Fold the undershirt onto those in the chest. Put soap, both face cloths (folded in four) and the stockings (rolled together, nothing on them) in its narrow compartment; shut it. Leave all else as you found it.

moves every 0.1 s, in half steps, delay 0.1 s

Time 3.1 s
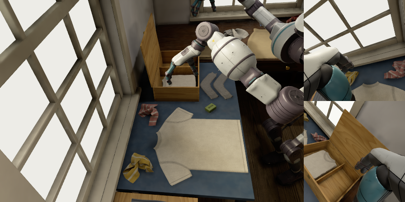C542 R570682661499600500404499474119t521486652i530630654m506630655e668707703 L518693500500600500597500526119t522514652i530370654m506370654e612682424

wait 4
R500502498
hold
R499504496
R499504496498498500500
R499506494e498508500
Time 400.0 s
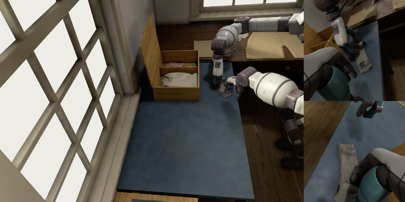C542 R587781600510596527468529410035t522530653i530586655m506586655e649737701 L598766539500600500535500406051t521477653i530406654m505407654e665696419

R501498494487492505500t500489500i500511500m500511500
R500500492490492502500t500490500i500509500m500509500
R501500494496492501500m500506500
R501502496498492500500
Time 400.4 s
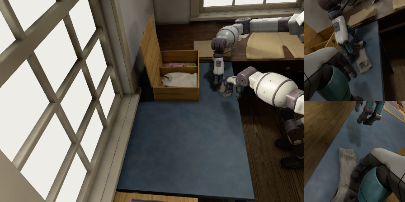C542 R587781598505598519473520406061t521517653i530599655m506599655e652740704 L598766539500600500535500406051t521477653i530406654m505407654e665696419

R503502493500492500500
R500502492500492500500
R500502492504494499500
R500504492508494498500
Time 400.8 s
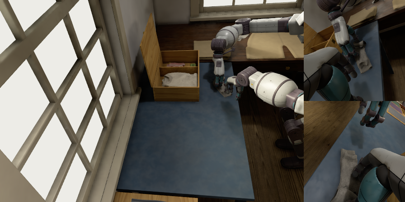C542 R587781597504598519478520404064t521515653i530600655m506601655e652741703 L598766539500600500535500406051t521477653i530406654m505407654e665696419

R500506492510494498500
R501506494510496498500
hold
hold
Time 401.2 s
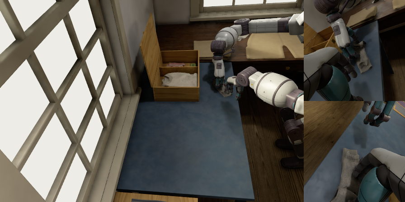C542 R588782596505597525482526405064t521515653i530600655m506601655e649740700 L598766539500600500535500406051t521477653i530406654m505407654e665696419

hold
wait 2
R499502494508498498500t500506500i500496500m500496500
R498504490514498497500t500509500i500493500m500493500
R497502486514498497500t500512500i500490500m500490500
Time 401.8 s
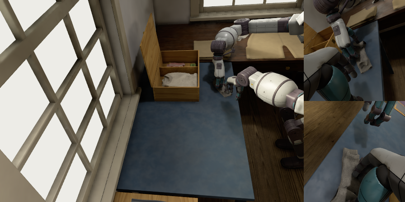C542 R588782596505596527482528406063t521516653i530600655m506600655e648739699 L598766539500600500535500406051t521477653i530406654m505407654e665696419

R498502490510498500500t500511500i500489500m500489500e481482480
R498500492508498500500t500501500i500497500m500497500
R498500492508498500500t500505499i500496499m500498499
R498502490510498498500t500498500i500498500m500498500
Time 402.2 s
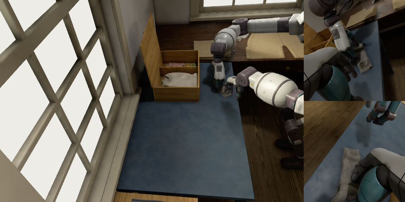C542 R587782594506594535484535408040t522528653i530588655m506589655e643736694 L598766539500600500535500406051t521477653i530406654m505407654e665696419

R497500488510498498500t500503500i500495500m500495500
R498500490510498498500t500502500
R500502492510498498500t500501500i500499500m500499500
R500502492510498498500t501509499i500494499m500497499
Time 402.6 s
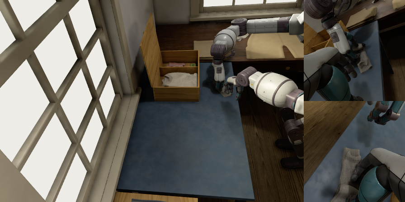C542 R587782593507591541485541410036t521529653i530585655m506586654e640734690 L598766539500600500535500406051t521477653i530406654m505407654e665696419

R498502492510500500500t500500501i499500500m500499500
Rt500499500i500499500
Rt499498501i500503501
hold
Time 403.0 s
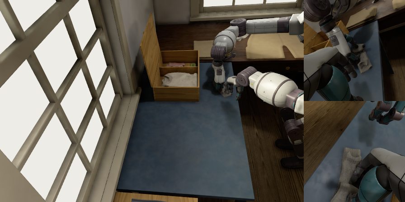C542 R587783591507588547486547413031t522531653i529583654m506584654e637733686 L598766539500600500535500406051t521477653i530406654m505407654e665696419

Ri500501500
Rt500501500
hold
hold
hold
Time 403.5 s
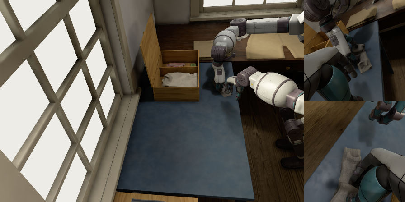C542 R586783591507588547486547413032t521531654i530584654m506584654e637733686 L598766539500600500535500406051t521477653i530406654m505407654e665696419

hold
R502496500506496499500t500497500i500503500m500503500
R502494502512494497500t500494500i500507500m500506500
R502492500514494497500t500490500i500510500m500510500
R503492503510494498500t500489500i500511500m500511500
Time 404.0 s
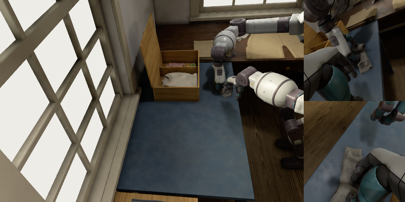C542 R587782592507586551489551415040t521528654i530588654m506588654e636732685 L598766539500600500535500406051t521477653i530406654m505407654e665696419

R503492505498494500500t500488500i500511500m500511500
R503492512488496503500t500488500i500512500m500511500
R503496514484496502500t500488500i500512500m500511500
R503496512486494501500t500490500i500511500m500510500
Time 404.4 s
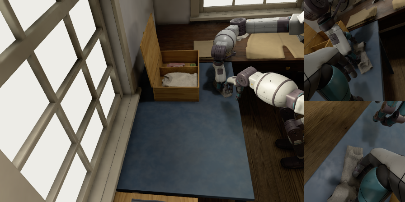C542 R587780593505587549491549414067t521514654i530602655m506602654e637731686 L598766539500600500535500406051t521477653i530406654m505407654e665696419

R504500509490494500500m500507500
R502498508492494500500
R502500510492496500500i500502500
R503500512492494500500
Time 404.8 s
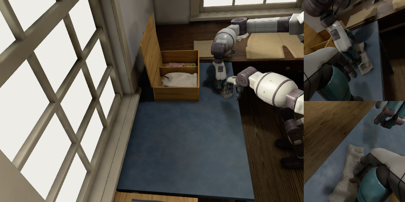C542 R588780595502590543495543410084t521506654i530610655m506610654e640733690 L598766539500600500535500406051t521477653i530406654m505407654e665696419

R503502512488494501500
R501502512484494500500
R499504515482496500500i500499500
R499502513484496500500
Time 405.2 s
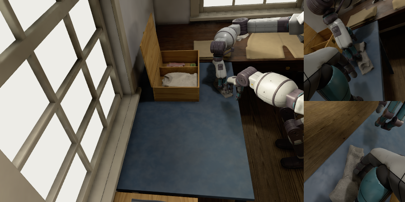C542 R588780597501594534499534406085t521506654i530611655m506611654e644736695 L598766539500600500535500406051t521477653i530406654m505407654e665696419

R499504513484496500500e522510526
R498504511485494499500
R496504511488494501500
R498502509490496500500
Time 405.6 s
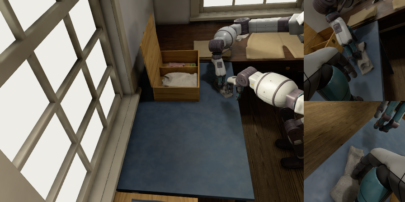C542 R588781599500597524502524403084t521506654i530610655m506611654e648738700 L598766539500600500535500406051t521477653i530406654m505407654e665696419

R499502506494498499500
hold
hold
hold
hold
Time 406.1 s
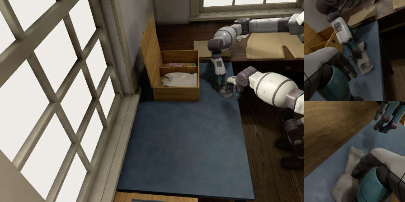C542 R587781600499598520504520402084t521506654i530610655m506611654e650740702 L598766539500600500535500406051t521477653i530406654m505407654e665696419

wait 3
R503500503500504500500t500495500i500505500m500505500
R506500507498508500500t500494500i500506500m500506500
R508502510492510500500
R508506508486510501500
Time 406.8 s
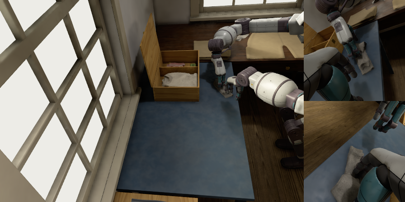C542 R588781600500598520500520402094t521501654i530615655m506615655e652740704 L598766539500600500535500406051t521477653i530406654m505407654e665696419

R508510508482508500500
R508512508478504501500
R506512507475502499500
R503512505478502501500
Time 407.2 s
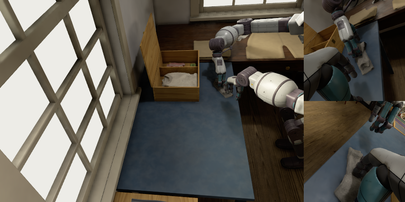C542 R590783601500600508496508400096t521499654i530616655m506616654e658744708 L598766539500600500535500406051t521477653i530406654m505407654e665696419

R501510504484500500500
R500508502490500500500
hold
R500502500498500500500
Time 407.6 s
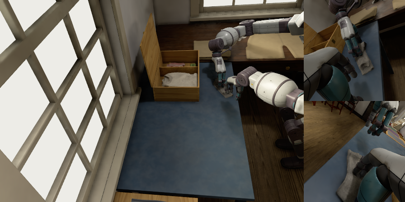C542 R590785602500600496496496400096t521499654i530616655m506616654e663749711 L598766539500600500535500406051t521477653i530406654m505407654e665696419

hold
R500500500
hold
R500500500t500501500i500497500m500497500
R501500504t500505500i500493500m500493500
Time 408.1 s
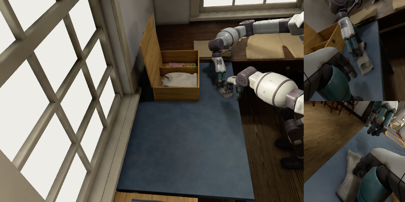C542 R590785602500600495496495400096t521499654i530616655m506616654e663749711 L598766539500600500535500406051t521477653i530406654m505407654e665696419

R501500506t500508500i500490500m500490500
R499500506t500510500i500489500m500489500
R499500506t500509500i500489500m500489500
R500500508498500500500t500509500i500489500m500489500
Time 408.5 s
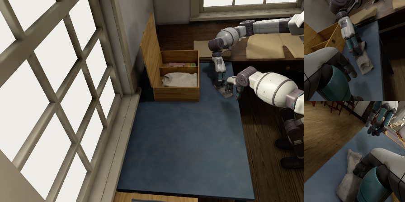C542 R590785602500600495496495400079t521506654i530606655m506607655e664749711 L598766539500600500535500406051t521477653i530406654m505407654e665696419

R502500508t500509500i500489500m500488500
R501500506t500509500i500489500m500488500
R499500506t500509500i500488500m500488500
R499500506t500509500i500488500m500489500
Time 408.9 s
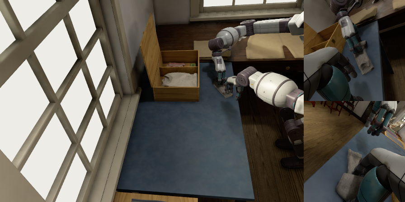C542 R590785604499600494496494400055t521517654i530593655m506593655e665750712 L598766539500600500535500406051t521477653i530406654m505407654e665696419

R499500506498502500500t500510500i500488500m500489500
R499500506t500511500i500495500m500495500
R500500508t500512500i500495500m500495500
R501500506t500504499i500496499m500498499
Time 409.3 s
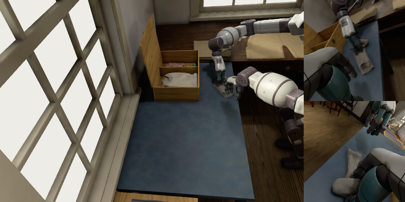C542 R590785605499600493495493400029t521530654i530580655m506580655e666750713 L598766539500600500535500406051t521477653i530406654m505407654e665696419

R501502506t501512496i500488497m500493498
R501502506498500498500t502520493i500482495m500490497
R499500506i500485496
R499500506t501511497i500492498
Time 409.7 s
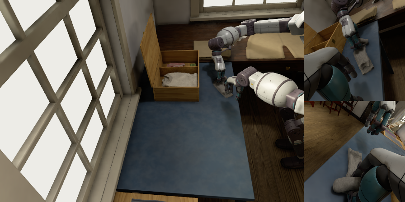C542 R590785606499600493495493400009t522541651i530570653m506574653e667750714 L598766539500600500535500406051t521477653i530406654m505407654e665696419

R499500506498500500500t501508498i499494498m500498500
R501500506t500505500i499495499e506494507
R501500506498500500500t500502500i499497499
R499500506498500500500t500501501i500497500m500499501
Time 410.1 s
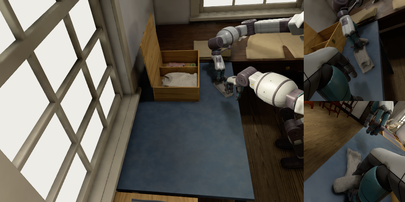C542 R590785607500600491495491401006t522543651i530569653m506570653e668750715 L598766539500600500535500406051t521477653i530406654m505407654e665696419

R499502506496500501500t500500501i500498500
R499500506t500499501
R501500504496500499500i500498500
R500498502494500499500m500498500
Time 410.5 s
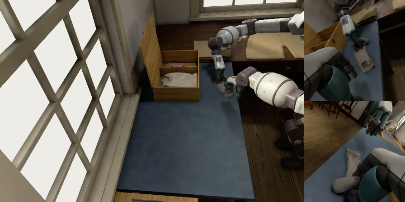C542 R590785609499599490495490401008t521540653i530569654m506570654e669750716 L598766539500600500535500406051t521477653i530406654m505407654e665696419

R501500504494500499500
R499500504494500501500
R501500504494500501500
hold
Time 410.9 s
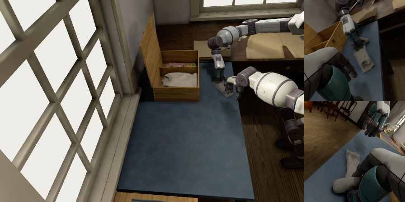C542 R590785609499599486495486401008t521540653i530569655m506569654e671751716 L598766539500600500535500406051t521477653i530406654m505407654e665696419

R500500502498500498500
hold
Rt500501500
Rt500501500
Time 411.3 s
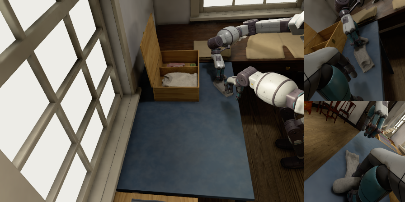C542 R590785609500599484495483402009t521539653i530569654m506568654e672751717 L598766539500600500535500406051t521477653i530406654m505407654e665696419

Rt500501500
Rt500501500
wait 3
Rm500499500
hold
hold
Ri500498500
R500500500502500502500
R500498498508498500500
R499496494515498501500
R500494490522496499500m500499500
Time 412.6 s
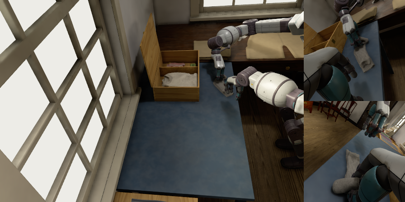C542 R590785609499599488496488401008t521539653i530568655m506568654e670750716 L598766539500600500535500406051t521477653i530406654m505407654e665696419

R501492485529496500500
R500490484533494499500
R500492484534494498500t500502500
R498494484535496500500e445458463
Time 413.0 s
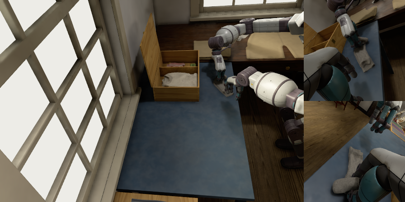C542 R590783608500600506498506400008t521539653i530568655m506568655e663746712 L598766539500600500535500406051t521477653i530406654m505407654e665696419

R498494482535496500500i500498500m500499500
R500494482535496500500
R502496481535494500500
R500496482535494500500t500503499i500497499m500498499
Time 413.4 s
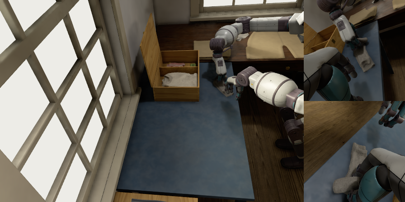C542 R590782605500595530501530405008t521539654i530567655m506567655e652738704 L598766539500600500535500406051t521477653i530406654m505407654e665696419

R500496482535496502500
R500498482537496502500
R500500482533496503500m500499500
R500500484529496502500
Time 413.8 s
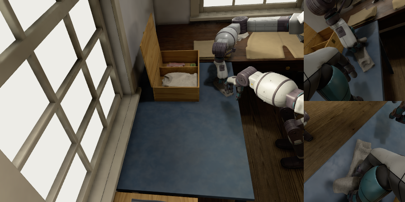C542 R590781603498585553503553415007t521539654i530566655m505566654e642732694 L598766539500600500535500406051t521477653i530406654m505407654e665696419

R501500487523498501500e471476461
R502500489516498500500
R501500494510498500500
hold
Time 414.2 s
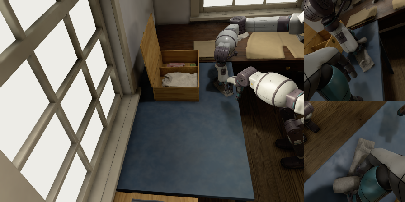C542 R590781601496576565504565424007t521539654i530566655m505566654e636728686 L598766539500600500535500406051t521477653i530406654m505407654e665696419

hold
hold
hold
R499498496490500500500t500501500i500502501m500503501
R501498494477500499500t500491501i500515502m500514502
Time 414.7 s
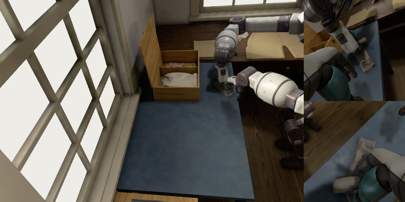C542 R590781601496576565505565424007t521539654i530566655m505566654e636728685 L598766539500600500535500406051t521477653i530406654m505407654e665696419

R501498494469500499500t500480500i500532501m500529501
R501500496467500497500t500477499i500530499m500531499
R501498496469498497500t500483499
R501500496471498498500i500509498
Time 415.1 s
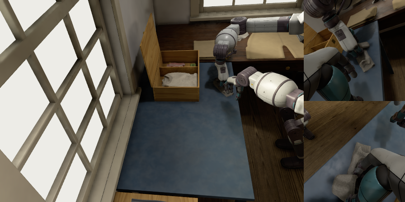C542 R590781599497586551505551414048t521523654i530592656m505591656e640732691 L598766539500600500535500406051t521477653i530406654m505407654e665696419

R501500494473498498500
R503502493477500497500
R502500491481500498500
R500500492484500500500
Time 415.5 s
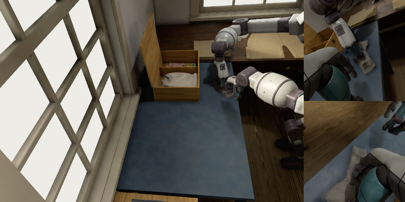C542 R591781597498594534507534406066t521514653i530601654m505601654e645737696 L598766539500600500535500406051t521477653i530406654m505407654e665696419

R500500492485498499500e510508510
R500502492487498499500
R502502491489498498500
R502502491492498500500
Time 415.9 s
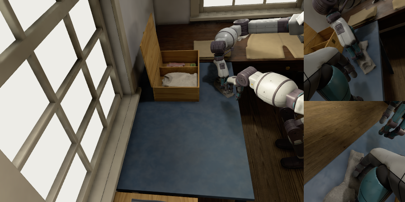C542 R591781594498597524508524403066t521514653i530601654m505601654e647740698 L598766539500600500535500406051t521477653i530406654m505407654e665696419

R503500493494498499500
R503500493494498499500
R503502493
R502502491
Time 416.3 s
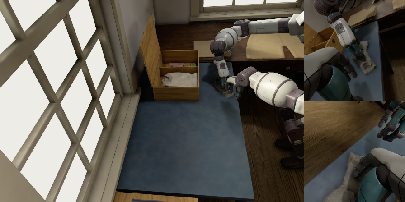C542 R591782593498598519510519402066t521514653i530601654m505601654e648742698 L598766539500600500535500406051t521477653i530406654m505407654e665696419

R502502491498498500500
R500502492
R501502494502500500500
R501502494504500499500
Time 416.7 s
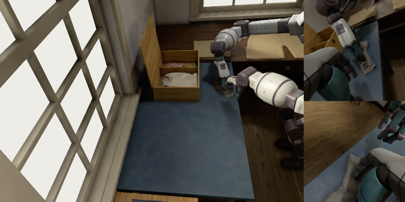C542 R592782591498599517511517402066t521514653i530601654m505601654e648743698 L598766539500600500535500406051t521477653i530406654m505407654e665696419

R501502494504500499500
R501502496504500501500
R502502498506500501500
R500502498506500501500
